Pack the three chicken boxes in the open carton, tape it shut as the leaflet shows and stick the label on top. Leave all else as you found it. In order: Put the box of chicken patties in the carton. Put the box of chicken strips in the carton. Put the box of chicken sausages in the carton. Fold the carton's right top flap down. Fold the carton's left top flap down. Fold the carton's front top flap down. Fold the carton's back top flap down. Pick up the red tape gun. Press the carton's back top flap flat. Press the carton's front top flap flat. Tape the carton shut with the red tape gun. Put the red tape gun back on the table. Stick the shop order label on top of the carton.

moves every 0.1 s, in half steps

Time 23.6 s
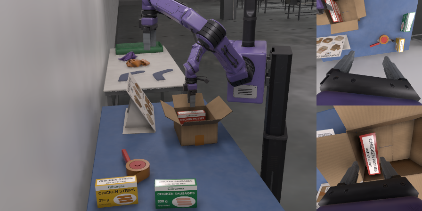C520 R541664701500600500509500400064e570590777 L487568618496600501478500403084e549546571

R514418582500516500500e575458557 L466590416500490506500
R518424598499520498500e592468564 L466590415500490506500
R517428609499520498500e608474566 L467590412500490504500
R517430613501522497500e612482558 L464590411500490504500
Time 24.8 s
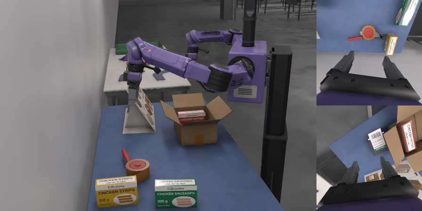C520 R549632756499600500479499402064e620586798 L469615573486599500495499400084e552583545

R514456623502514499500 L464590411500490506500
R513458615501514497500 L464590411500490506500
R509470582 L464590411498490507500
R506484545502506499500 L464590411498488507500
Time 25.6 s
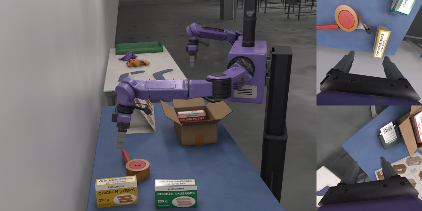C520 R551626774500600500471500404064e629590798 L457647543480598498508500400084e553590544

L462588412498490507500
L464582415498490507500
L473556440498492507500
L484528468
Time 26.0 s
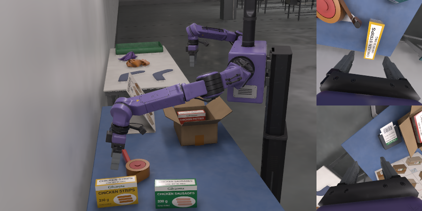C520 R551626774500600501471500404064e629589798 L452660530477597497513500401084e545590548

hold
hold
hold
hold
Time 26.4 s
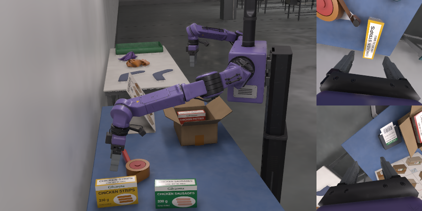C520 R551626775500600500471500404064e629589798 L451660529476597496513500401084e545590549

hold
hold
R500500500
L499498503
hold
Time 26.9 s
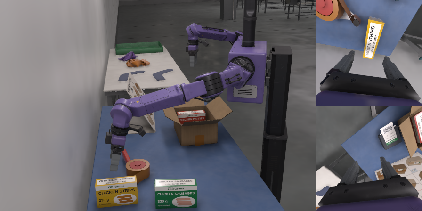C520 R551626775500600500471500404064e629589798 L451660530476597497513500401084e545590549

L498500501
hold
hold
hold
L499532498
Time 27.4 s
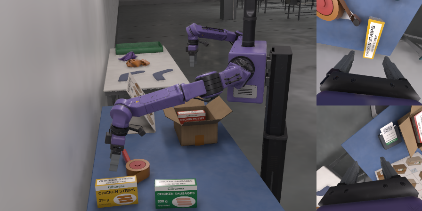C520 R551626774500600500471500404064e629589798 L451660530476597497513500401084e545590549

L498564494
L499590492
L497594493e472534517
L500592496
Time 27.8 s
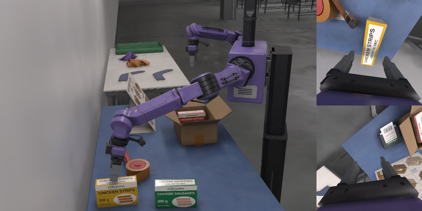C520 R551626775500600500471500404064e629589798 L451672529476597496513500401084e541593552

L502584499
L502568499
L500548500
L500526500
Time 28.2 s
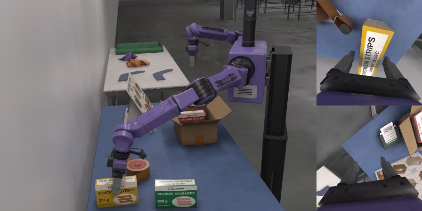C520 R551626774500600500471500404064e629589798 L451685528476597496513500401084e537598555

hold
L500502500
L500500500500500500460
L500500500500500500460
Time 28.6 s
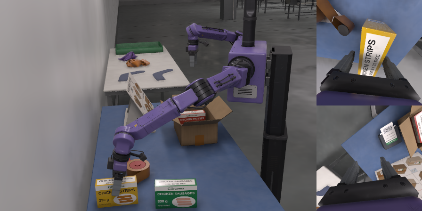C520 R551626774500600500471500404064e629589798 L451686528476597496513500401070e537599555

L500500500500500500460
L500500500500500500490
L500500500500500500490
L500500500500500500490
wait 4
L500470500
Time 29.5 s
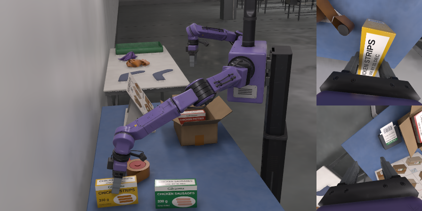C520 R551626774500600500471500404064e629589798 L451686528476597497513500401053e537599555

L500442500
L498416501
L501408502
L501402502
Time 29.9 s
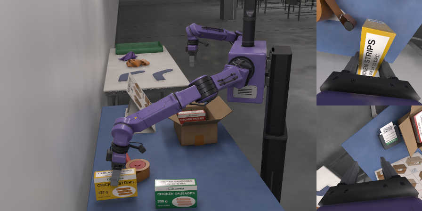C520 R551626774500600501471500404064e629589798 L450675528476597497513500401053e540594552

L500398500
L500396500
L500398500
L501426502
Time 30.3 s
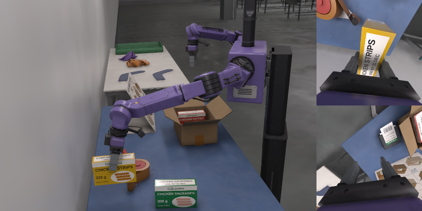C520 R550626774500600501471500404064e629589798 L450659528476597497513500401053e544589549

L501458502
hold
hold
hold
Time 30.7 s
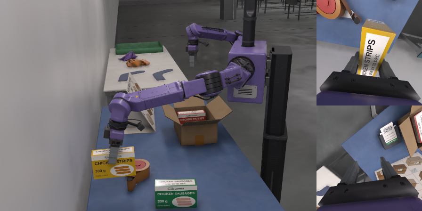C520 R551626774500600500471500404064e629589798 L450654528476597497513500401053e545588549

hold
hold
hold
L503496501
L503496501
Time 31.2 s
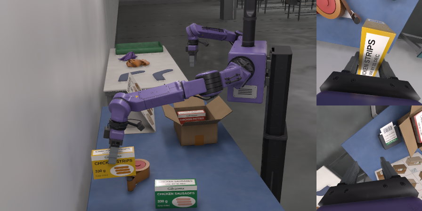C520 R551626774500600500471500404064e629589798 L450654528476597497513500401053e545588549

hold
hold
hold
B499500508
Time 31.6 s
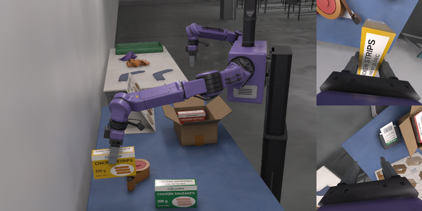C520 R551626774500600500471500404064e629589798 L451654528476597497513500401053e545588549

B497500524
L503496497 B495500542
R500498496 L506498493 B493500556
L506498493 B491500565
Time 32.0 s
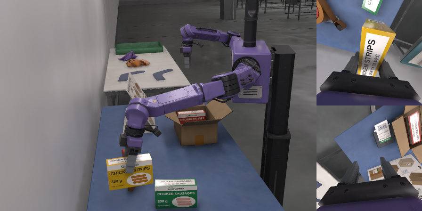C520 R539626764500600500484500401064e617589798 L471654507477597494526500403053e559588541

B491499570
L503494501 B491499569
B492500563
B493500552
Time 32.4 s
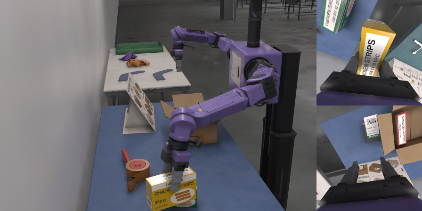C520 R524626745500600501503501400064e594589793 L508654480478597489544500410053e588588530

B495500539
L497496503 B497500522
hold
R500502506 L494496507
